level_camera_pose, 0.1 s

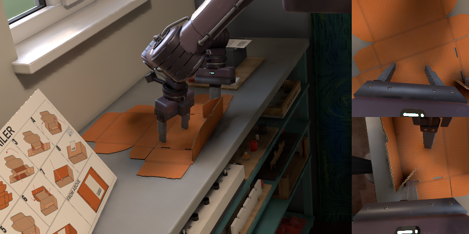R 16 748 1572, -11 97 -23, -90 0 43, 0. L -110 757 1471, -16 97 16, 70 0 71, 80. Base. Camera 774, -6 44 90, 99 14 0
R504687643489597477410500543000 L473689618484597516570500571080 B500500500

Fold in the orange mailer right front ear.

R503687635489596476410500543000 L474693617485598514571500570079
